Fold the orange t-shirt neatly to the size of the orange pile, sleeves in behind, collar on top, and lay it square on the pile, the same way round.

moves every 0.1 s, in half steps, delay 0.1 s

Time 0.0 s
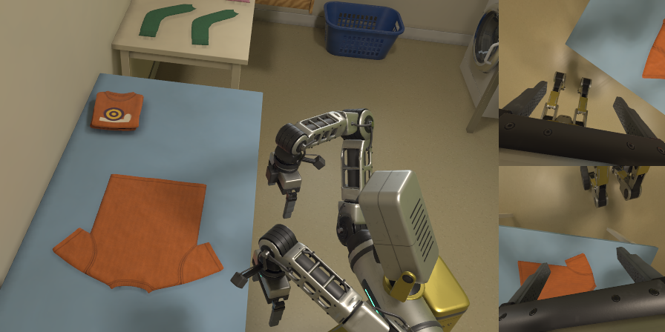C544 R550763491500600500530500405110e601731537 L539769416500600500470500595110e594732373

hold
B500500498
B500500492
B500500485
B500500477
B500500469
B500500461
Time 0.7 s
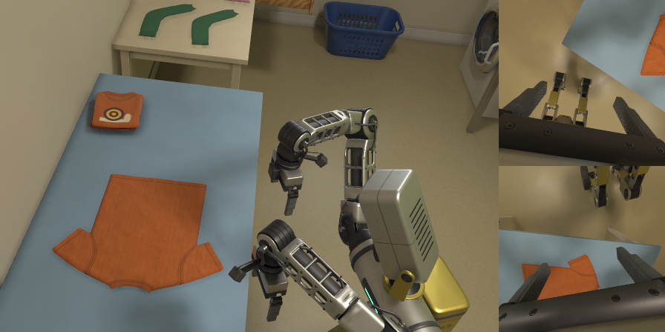C544 R552763494500600500526500403110e605731538 L538769420500600500474500597110e591732375

R502500501 L501500503 B500500455
B500500448
B500500442
B500500437
B500500433
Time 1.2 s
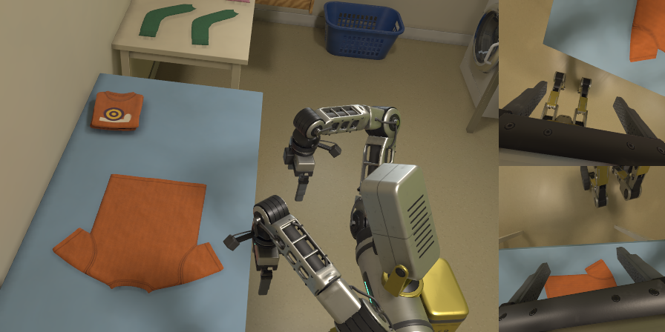C544 R563763509500600500508500400110e623731542 L536769438500600500492500600110e580732384

R501500503 B500500428
B500500424
L499500502 B500500421
B500500419
B500500418
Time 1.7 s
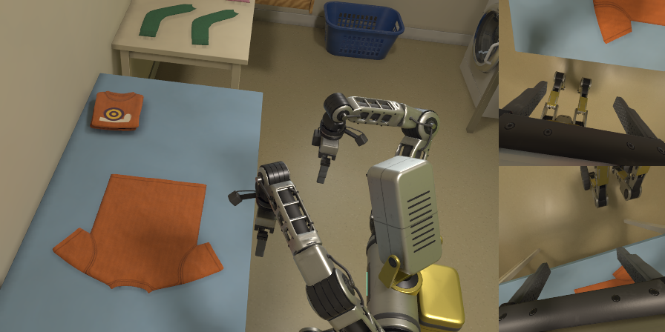C544 R585764527500600500481500402110e652731543 L540769466500600500519500598110e567732402

B500500417
B500500417
B500500417
B500500419
B500500421
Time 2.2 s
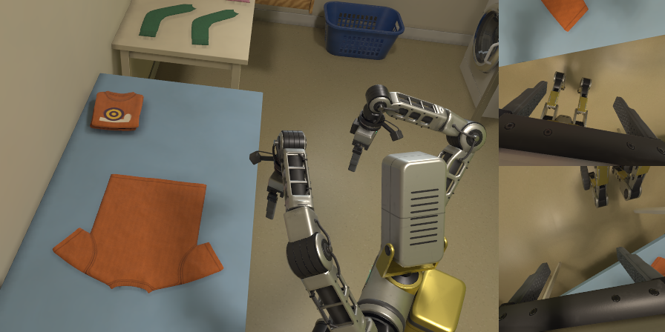C544 R614764539500600500451500413110e683731533 L552769495500600500549500587110e559732426

B500500424
B500500428
B500500433
R498500499 B500500437
B500500442
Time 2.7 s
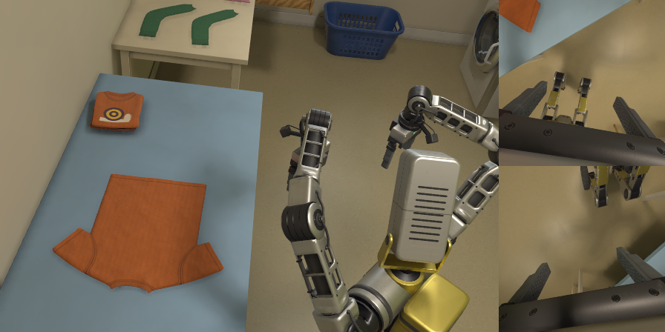C544 R643764541500600500429500430110e707731517 L571769517500600500571500570110e558732448

B500500448
B500500455
L498500499 B500500462
B500500469
B500500477
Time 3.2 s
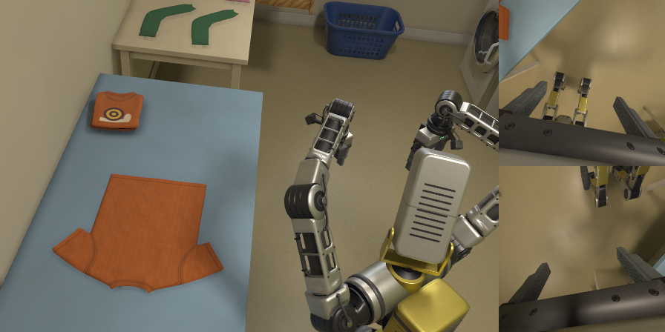C544 R661764538500600500417500444110e720731502 L586769528500600500583500556110e560732463

B500500485
R497500501 L498500499 B500500492
B503500498
B510500500
B521500501
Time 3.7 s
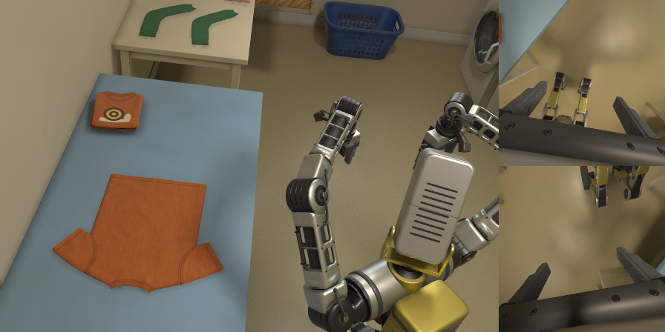C544 R666763537500600500414500449110e722731498 L591768530500600500586500551110e561732467

B532500501
B541500500
B549500500
B556500501
B562500501
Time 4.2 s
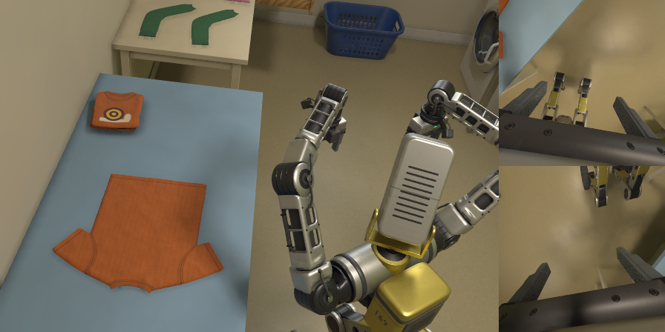C544 R656763553500600500414500449110e713731514 L581768545500600500586500552110e552732482

B565500501
B567500501
B568500501
B567500500
B563500501
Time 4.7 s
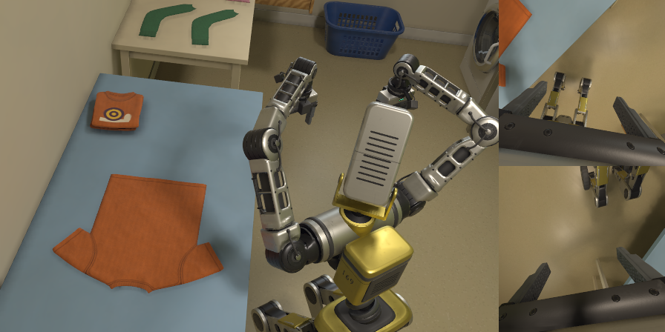C544 R637763583500600500414500448110e694731545 L562769576500600500585500552110e533732512

B558500501
B552500501
B545500500
B537500500
B527500500
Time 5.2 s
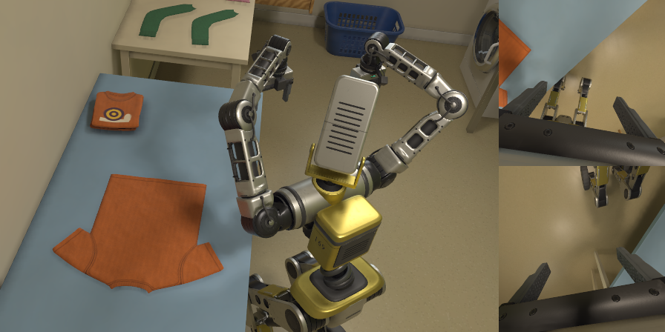C544 R621764610500600500415500448110e678731571 L546769602500600500585500552110e517732538

B517500501
hold
B501500505
B499500514
B500500524
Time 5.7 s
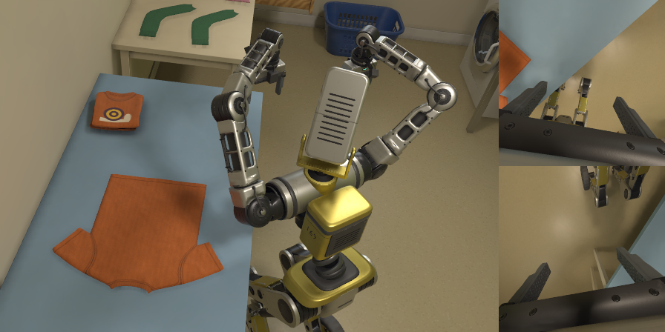C544 R617764617500600500415500448110e674731579 L541769609500600500585500553110e513732545

B500500534
L498500499 B501500543
R497500501 B501500552
R497500501 B501500560
L498500499 B500500566
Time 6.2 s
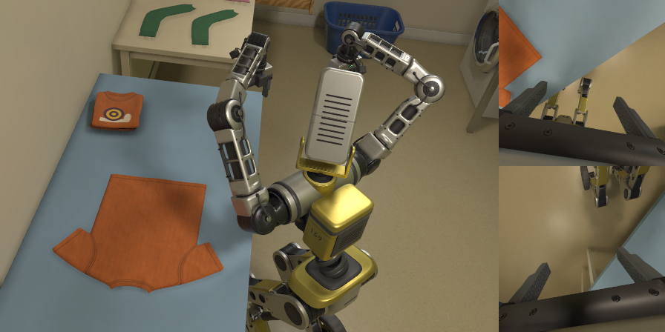C544 R603764620500600500423500436110e664731590 L529769601500600500577500564110e510732534

B500500571
B500500575
B500500578
B500500580
B500500581
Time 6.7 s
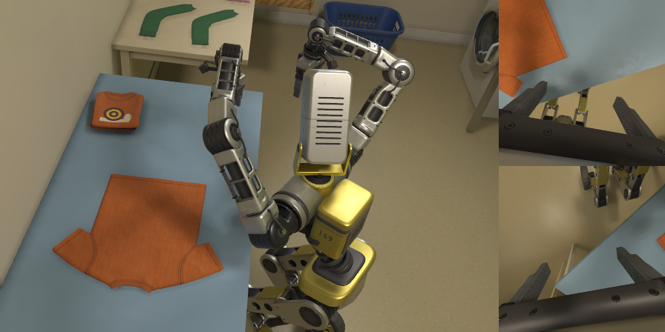C544 R575764620500600500443500418110e643730607 L509769582500600500557500582110e509732512

R498500499 B500500580
B500500577
B500500573
B500500569
R502500501 B500500563
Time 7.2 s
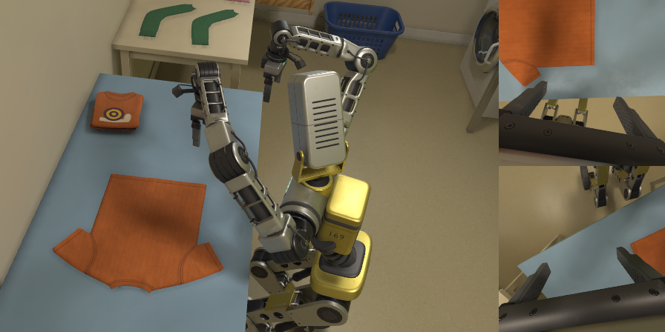C544 R546764611500600500470500405110e614730619 L495769556500600500530500595110e515732489

B500500556
B500500548
B500500540
B500500531
R502500501 B500500520
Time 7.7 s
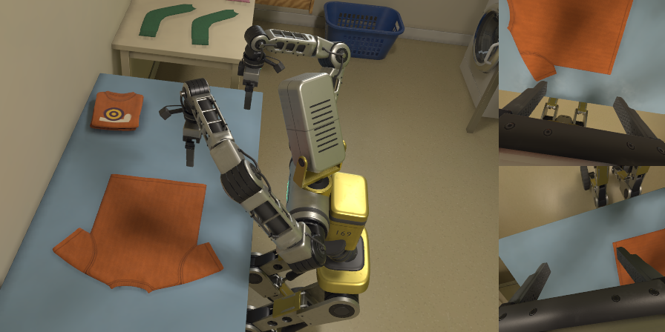C544 R529764601500600500489500401110e594730622 L489769536500600500510500599110e522732475

L501500503 B500500510
hold
hold
hold
hold
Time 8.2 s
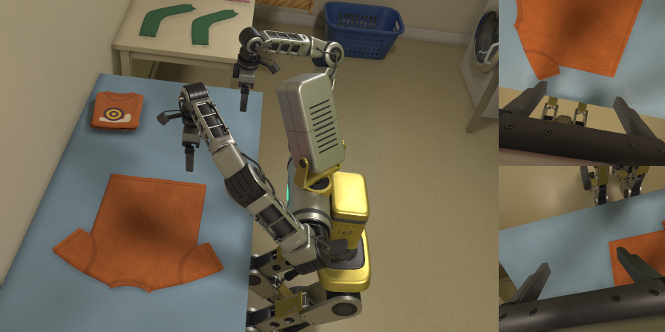C544 R526764598500600500493500400110e590731623 L489769533500600500507500600110e524732472

hold
R501500503500502500500
R502500508497506501500
R505502515495510504500
R506504520492514505500
R507506526490518505500
R509508531487522506500
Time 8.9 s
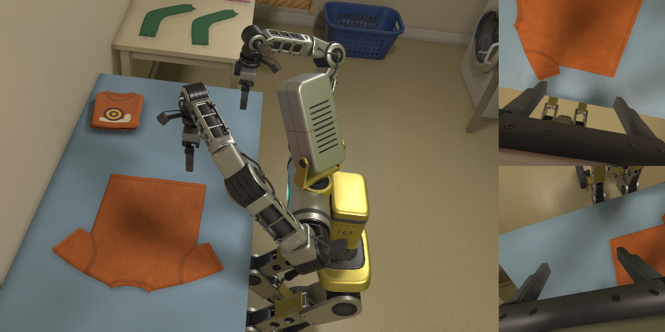C544 R527764601498600496486496401110e592733625 L489769533500600500507500600110e524732472

R511514535484526507500
R511518535482528505500
R510524537478530505500
R506530535476532504500
R504534531473530502500
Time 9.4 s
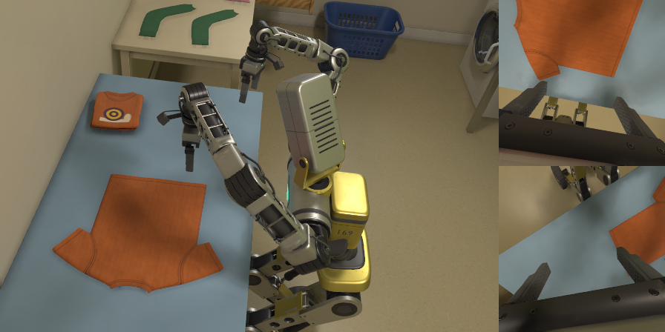C544 R529768611490598482463479409110e599745634 L489769532500600500507500600110e524732472

R499538523472528499500e511566535
R493544515472528496500e501574536
R486548503470524495500e490576534
R479548492469520492500e479580534
R474546481471518489500e466576531
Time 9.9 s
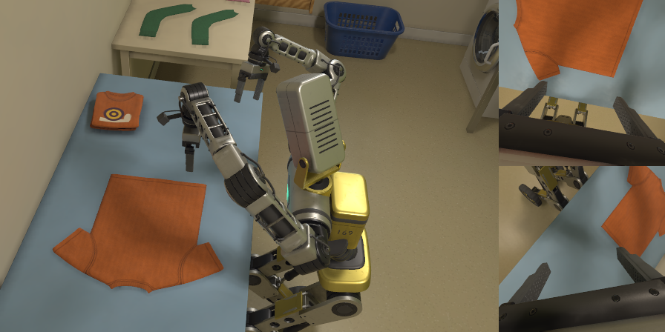C544 R528779616483590460441458431110e601764643 L489769532500600500506500600110e524732472

R470544469475514487500e455572526
R463540458479510484500e444562521
R458540447482510479500e429556519
R450544440488514471500e413548511
R445544434495520466500e404536503 Le502498501
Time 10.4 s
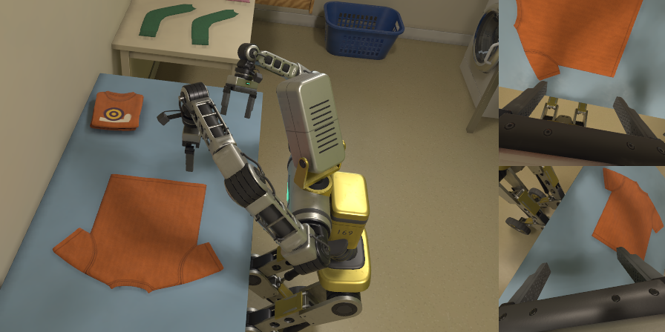C544 R519791606488581442427454450110e587782650 L489769532500600500506500600110e524732472

R445542430504522464500e399522495
R451534424511522467500e400504486 Le499496497
R456534423516522470500e404490480 Le498500499
R463528427523522474500e411480472
R469526433527522479500e418472469
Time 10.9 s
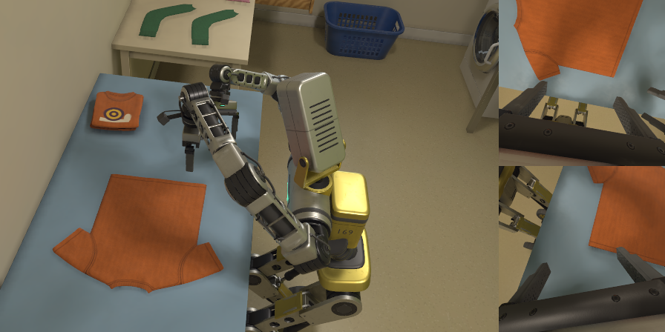C544 R505802587503585447408482465110e560786648 L489769532500600500507500600110e524731472

R474524441530522483500e427464466
R478520448531522489500e436454462
R481518459532524494500e446454461
R483516468532524499500e455454462
R485514474529522502500e464454463
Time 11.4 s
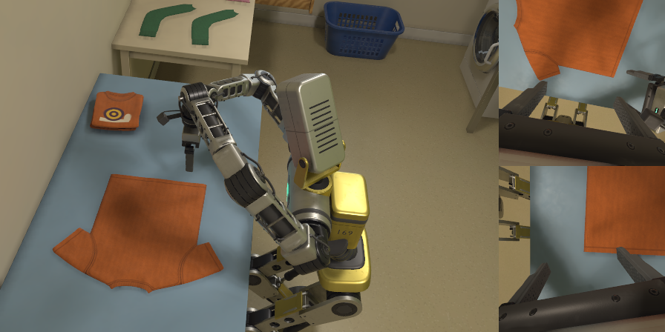C544 R498808572507596472401503483110e541776638 L489769532500600500506500600110e524732472

R486510481527520503500e472456466
R489508488521518504500e479464470
R488506493518514505500e484470476
R492504495516510505500e488474478
R495502497511508505500
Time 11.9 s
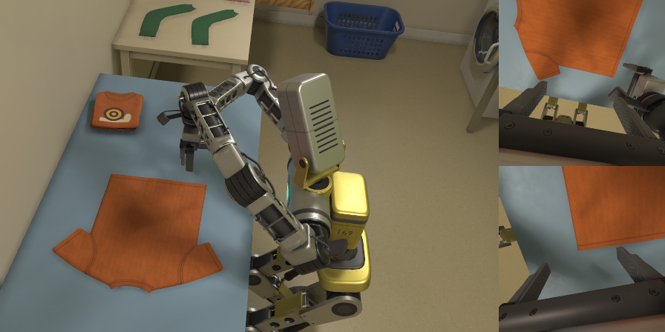C544 R494811567502600495400502502110e533765629 L489769533500600500507500600110e524732472

R498500499
R500500500502502501500
hold
R500500500
hold
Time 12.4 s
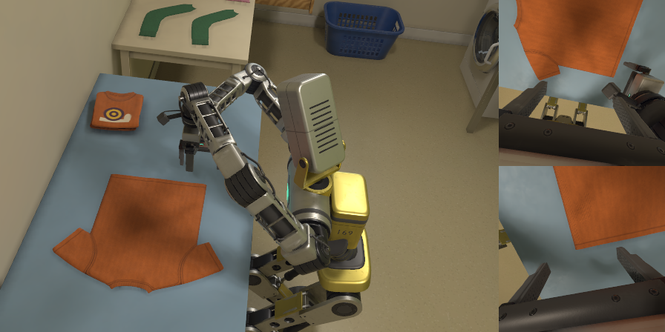C544 R494811567500600500400500506110e532763627 L489769532500600500507500600110e524732472

R500500500500500500497
R500502500 L504502490500506500500
R500504500500500500497 L509504482500512500494
R500508500 L512504474500516500500
R500510500500500500495 L514506471500518500495
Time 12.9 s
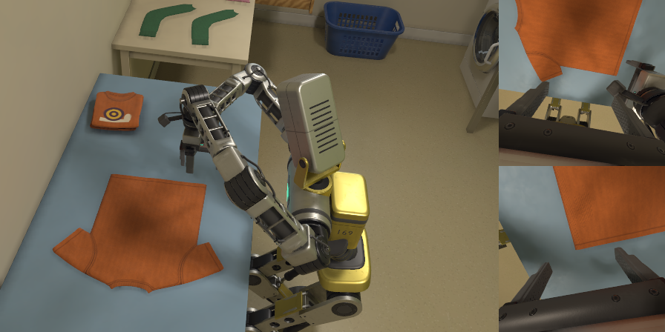C544 R494812566500600500400500506104e532763627 L490769530500600500512500599104e524731470

R500510500 L514510466500522500500
R500510500500500500495 L515512462500524500495
R500512500 L517516461500526500500
R500512500500500500493 L518518460500528500495
R500512500 L518522460500530500500e503506450
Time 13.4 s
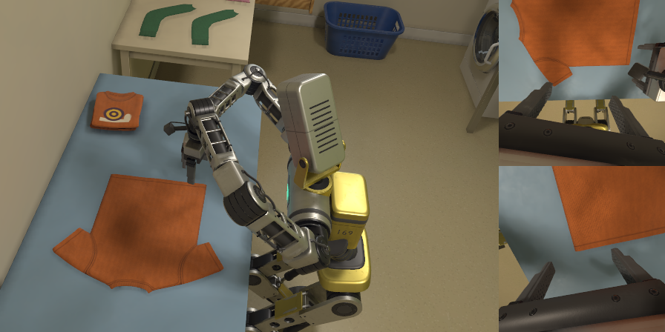C544 R494815567500600500400500506087e532765628 L494773520500600500534500594089e524732457

R500514500500500500494 L518524460500530500494e504508453
R500514500 L518528460498532499500e502514452
R500514500500500500493 L517534461498534499493e498520451
R500516500 L517538461500534500500e497522453
R500516500501500498494 L516540463501534498494e498524454
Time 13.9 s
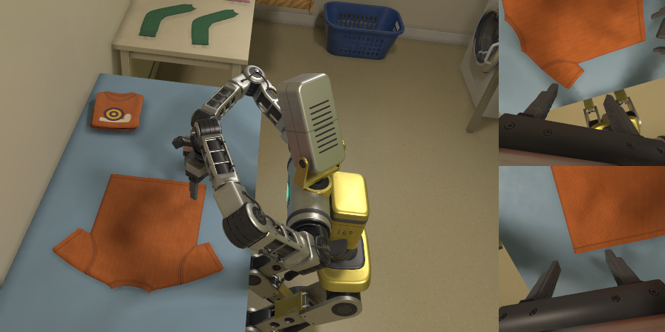C544 R494818567500600500400500506074e531766628 L499780509500600500561500580076e525735444

R500516500 L515544465501536498500
R500516500500500500493 L516548467500536500493
R500516500 L515552472500534500500
R500516500500500500494 L514554474498534499494
R500516500 L513556475498534499500
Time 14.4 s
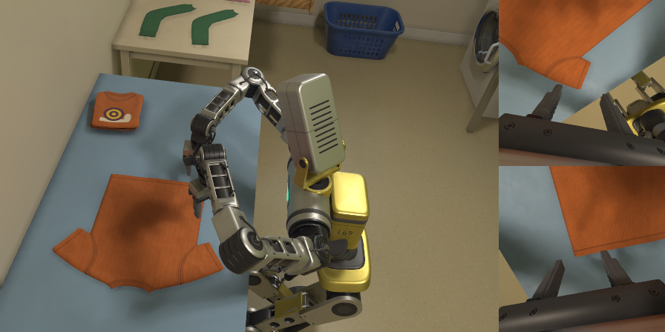C544 R494823567500600500400500506055e531768628 L504793500500600501583500555057e524743432

R500514500500500500494 L512558477500534500495e497528472
R500514500 L510560480500534500500e496526476
R502514501500500500494 L509560482500532500495
R502514501 L509560486500530500500
R500512500500500500495 L507560488500528500495
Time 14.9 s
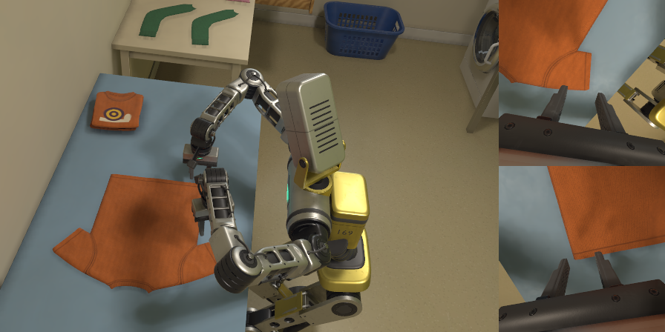C544 R494827567500600500400500506043e530769628 L506810495500600500596500527047e522751425

R500512500 L505558492500526500500
R500512500500500500497 L504556493500526500496
R500510500 L506552494500524500500e492520497
R500508500500500500497 L505548496500520500500
R500508500 L504542498500516500500
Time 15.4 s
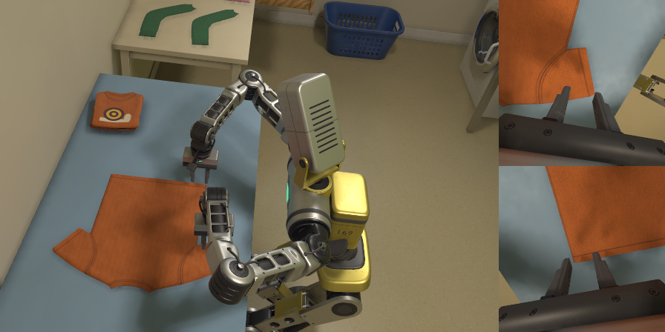C544 R494830567500600500400500506032e530771629 L508825493500600500600500503038e519759422

R500506500 L502536497500514500500
R500504500 L501520498
L500506500500504500497
L500500500500502500497
L500500500
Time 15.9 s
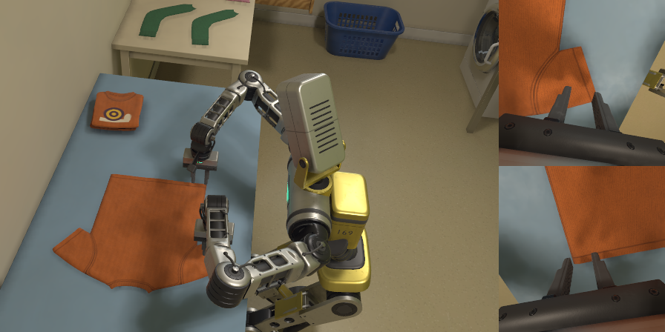C544 R494831567500600500400500506032e530772629 L508831492500600500600500494035e517763422

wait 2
R500506500 L500506500
R501512498 L500512500
R501518498498500499500 L500518500
R501520498e500500500 L500520500499498502500
R502522501e500502500 L500522500
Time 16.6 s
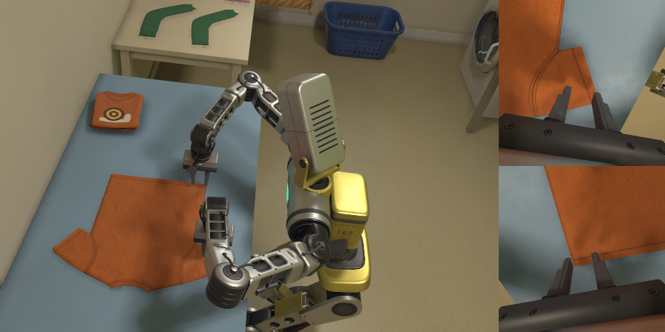C544 R494833566500600500400500506032e530773629 L508833492500600500600500494035e517764422

R502520501 L500522500
R500520500 L500520500
R500516500499498502500 L500514500
L500508500
R500502500500500500500
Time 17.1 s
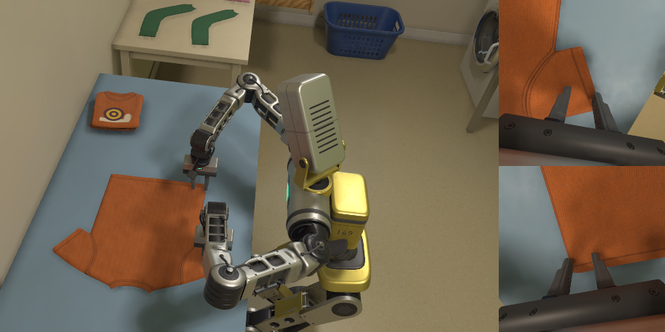C544 R494839567500600500400500505032e529774629 L508839492500600500600500495035e515766423

hold
hold
hold
R501502498 L500502500
R501506498
R500508500 L500502500
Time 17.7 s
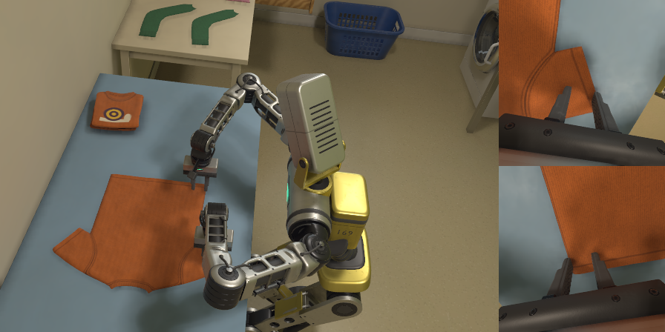C544 R494839566500600500400500505032e529774629 L508839492500600500600500495035e515766423

R499506502 L500502500
R500506500
R500506500 L500502500
R500508500 L500502500
L500502500
L500502500
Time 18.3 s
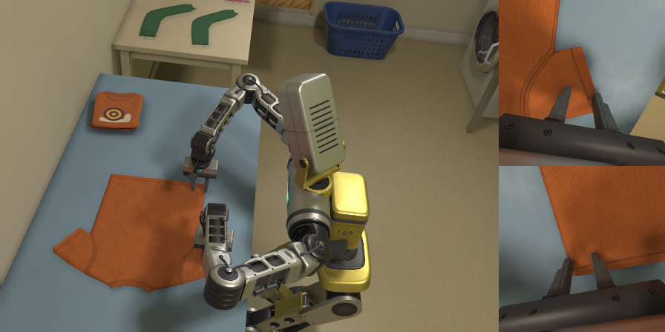C544 R494841566500600500400500505032e529775629 L509840492500600500600500495035e515767423

L500504500
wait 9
L500504500
hold
L500504500
hold
L500506500
R500508500
hold
R500508500498500499495 L498506499500500500495
L496506500
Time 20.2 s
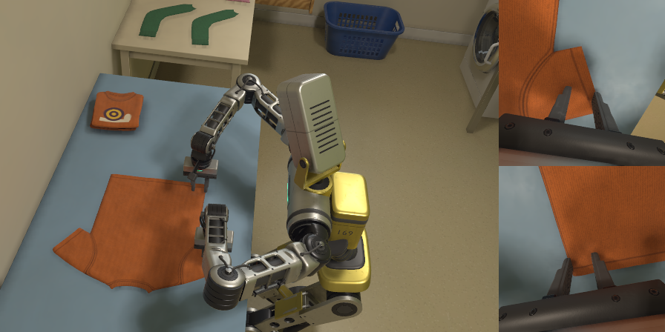C544 R494841566500600500400500505032e529775629 L509840492500600500600500495035e515767423

R497510501501500498494 L494506501500500500492
R496508500 L493506500
R494508501499500497496 L493506500500500500495
R494508501 L493506500
R494510501501500498496 L493504500500500500495
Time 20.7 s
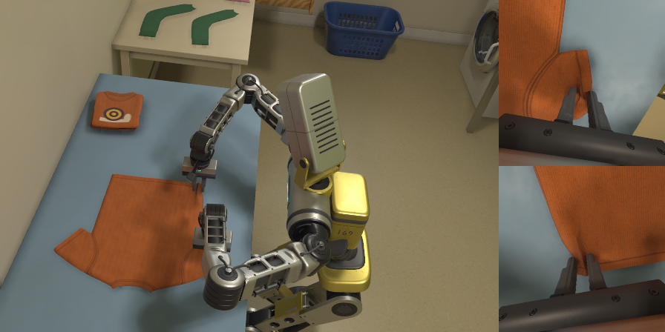C544 R493841566499600499400500505017e529775628 L508840492500600500600500495020e515767423

R494510501 L491504499
R494508501500500500496 L491506499500500500495
R494508501 L493506500
R494510501499500497497 L493506500500500500497
R494510501 L493506500
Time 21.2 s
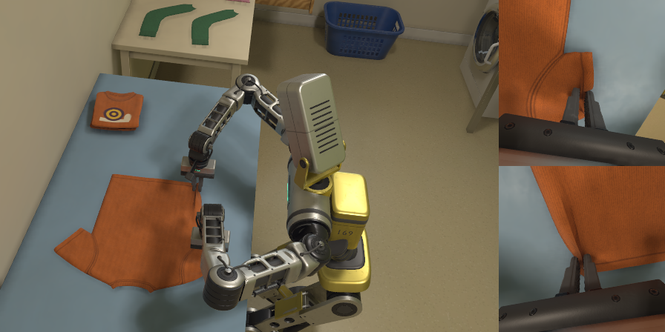C544 R492841566499600500400499505009e528775628 L506840492500600500600500495010e515768423

R496510502 L493506500
R496508502
hold
R499510502500500500490
hold
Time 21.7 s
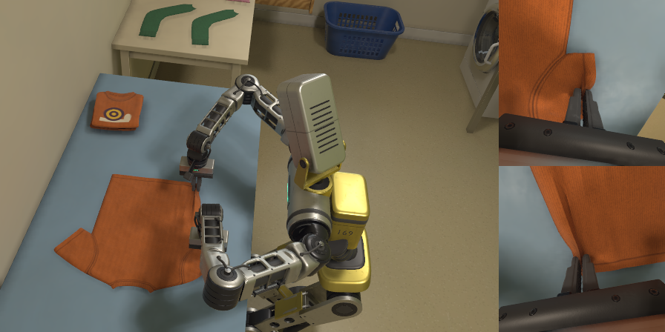C544 R491841566500600499400500505005e528775628 L505840493500600500600500495006e515768423

R499508502
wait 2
L497504501
hold
L497506501499500502495
hold
L500506500500500500500
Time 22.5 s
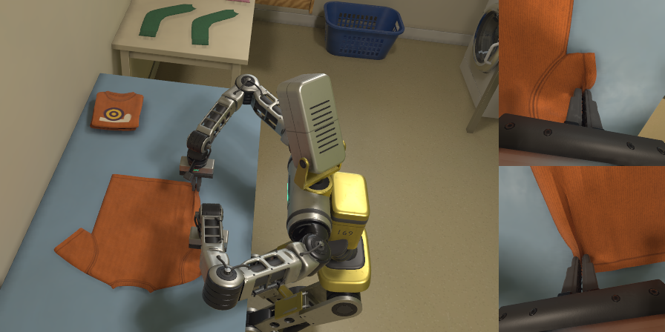C544 R491841566500600499400500505004e528775628 L505840493499600500600501495004e514768423

R499510502
hold
R499508502
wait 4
R499506502499500497500 L496498500
R497502501500500496500 L493490500499500497500
R494498501502500494500 L487480501
R494494501500500493500 L485472502500500496500
R496490500498502492500 L483470501
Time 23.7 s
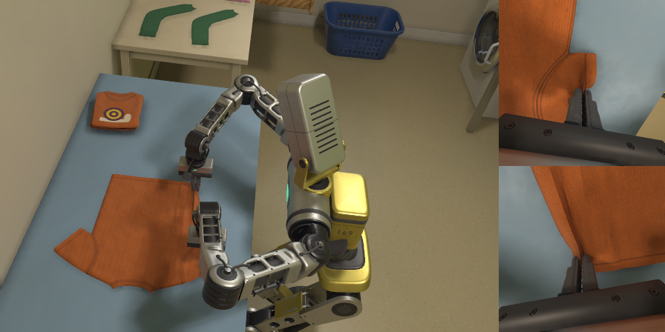C544 R490840567503600500400503505004e527775627 L503838493500600500600500495004e515767424

R496488500499500490500 L481468500499500497500
R493488500501500491500 L478466501499502497500
R490486501501500491500 L475466503500502496500
R489486503499500490500 L470466502500500496500
R490486501500500488500 L466466502499500494500
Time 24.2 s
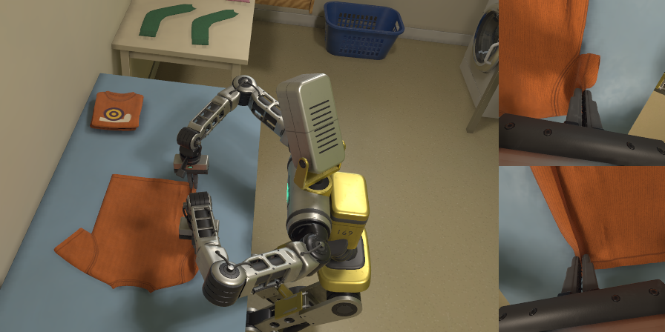C544 R489837567511599499401511506004e525775625 L498829493504600500600496494004e515765424

R488488500500500488500 L463466503499500494500e494486517
R486488500500500488500 L458470502500500496500e493486519
R487490501499500487500 L456474503500500496500
R486490500499500487500 L453480503499500494500
R485492502501500487500 L451486502499500494500
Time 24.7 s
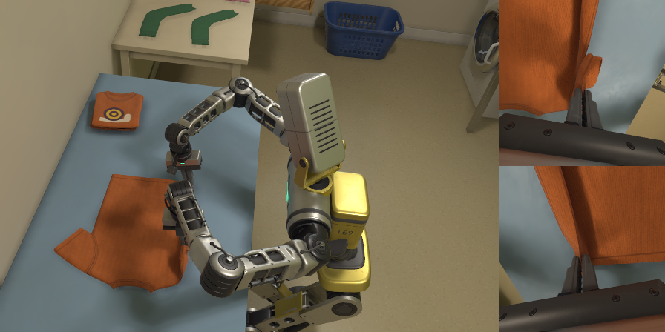C544 R485833567522598498403522506004e522774621 L487820494509600500599491494004e513762429

R485494502501500487500 L451490502500500496500
R485498502499500487500 L451496502500500496500
R486498500499500487500 L451502502499500494500
R485500502499500487500 L451508502499500494500
R484502499500500488500 L453512503500500496500e482510536
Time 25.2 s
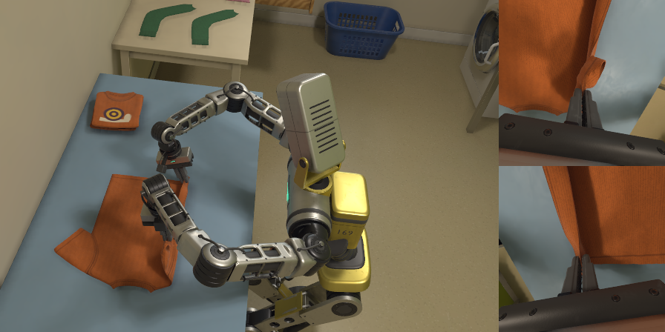C544 R481832567534594498406534505004e518775615 L474818494515599499599485494004e508764437

R486506500500500488500 L456518503500500496500e482512536
R487506501501500487500 L458524502499500494500e481518538
R487508501500500488500 L461528502499500494500e482522536
R488510500500500488500 L463528503500500496500e486520534
R490510501500500488500 L468530501
